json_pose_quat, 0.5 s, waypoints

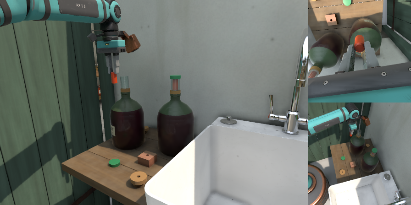R 658 58 374, 2 0 -100, 3 100 0, 22. Base. Camera -7 -453 446, 87 43 -25, 43 -90 -3
{"arm": {"position": [0.658, 0.058, 0.374], "rotation": [0.012, 0.013, 1.000, 0.001], "gripper": 0.022}, "base": [0.000, 0.000, 0.000]}

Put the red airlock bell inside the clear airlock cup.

{"arm": {"position": [0.744, 0.066, 0.403], "rotation": [0.001, -0.003, 1.000, 0.000], "gripper": 0.000}}
